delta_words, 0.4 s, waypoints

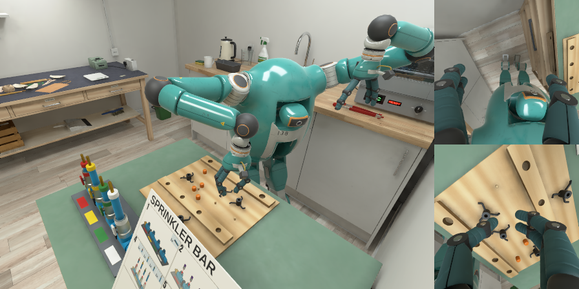R 51 534 568, -15 99 -4, -96 -15 -23, 27, tips 0 -23 146, 12 22 147, -12 22 147. L 486 304 760, 0 100 0, -94 0 -35, 126, tips 0 75 145, 12 -74 147, -12 -74 147. Base. Camera 635, 1 53 84, 100 -2 0

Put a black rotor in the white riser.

R right 41 down 37 away 20 cw 2 open 1t500500500i500500500m500500500 L down 1 tipaway 0 B500500500
